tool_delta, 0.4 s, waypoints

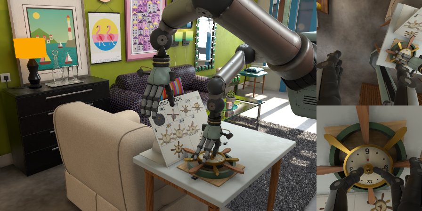R 243 572 1131, -1 100 -2, -70 -2 -72, 21, tips 0 -22 145, 23 94 136, 0 16 146, -23 94 136. L 11 290 933, 0 100 0, 56 0 83, 126, tips 0 76 145, 23 -74 147, 0 -74 147, -23 -74 147. Base. Camera 640, 0 29 96, 100 -1 0

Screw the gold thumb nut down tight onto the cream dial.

R501501504500500507486t500507498i500502499m500493498r500500500 L500500500 B500500500
